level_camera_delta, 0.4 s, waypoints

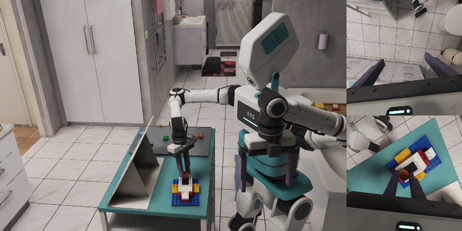R 3 938 1290, 9 99 -9, -73 0 -68, 31. L 238 617 775, 0 100 0, 99 0 10, 128. Base. Camera 1016, -2 44 90, 100 6 0

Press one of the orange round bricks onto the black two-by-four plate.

R500509500500500500490 L500500500 B500500500
